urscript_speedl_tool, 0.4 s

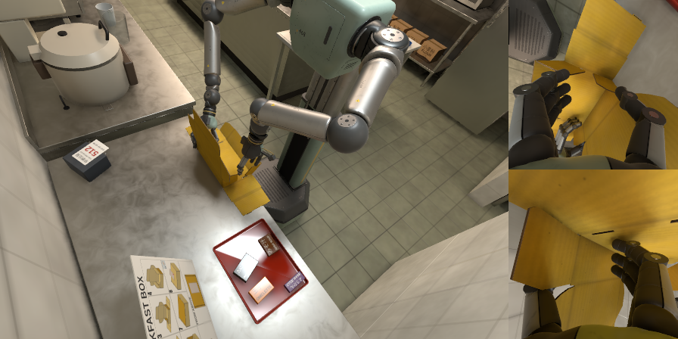R -103 939 766, -9 60 -79, 99 17 1, 56, tips 0 -38 145, 23 36 146, 0 36 146, -23 36 146. L 92 848 612, -10 99 -8, -56 -12 -82, 69, tips 0 44 145, 23 -43 147, 0 -43 147, -23 -43 147. Base. Camera 1780, 12 81 57, 99 -15 0

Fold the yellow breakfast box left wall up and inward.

speedl(in_tool([-0.001, 0.001, 0.001, 0.00, 0.00, 0.00]), a=5) # right
rq_move(145) # right
set_thumb([0.000, 0.000, 0.000]) # right
set_index([0.000, 0.000, 0.000]) # right
set_middle([0.000, 0.000, 0.000]) # right
set_ring([0.000, 0.000, 0.000]) # right
speedl(in_tool([0.220, -0.068, 0.039, -0.26, -0.37, -1.54]), a=5) # left
rq_move(73) # left
set_thumb([0.000, 0.012, 0.000]) # left
set_index([0.000, -0.012, 0.000]) # left
set_middle([0.000, -0.014, 0.000]) # left
set_ring([0.000, -0.014, 0.000]) # left
set_base([0.000, 0.000, 0.000])
